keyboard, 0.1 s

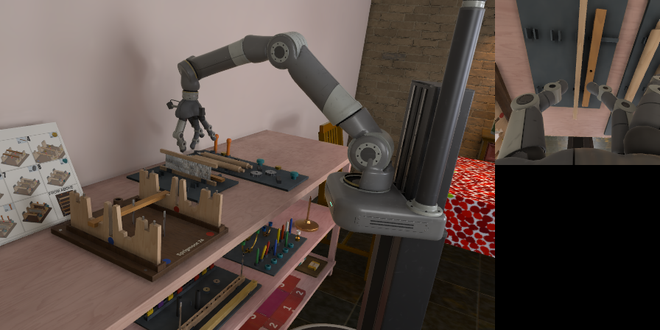R -192 401 1456, 0 100 0, 51 0 86, 34, tips 0 -30 176, 30 125 157, 0 27 178, -30 125 157. Base. Camera 543, 3 30 95, 100 -9 0

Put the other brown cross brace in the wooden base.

> f3 w1
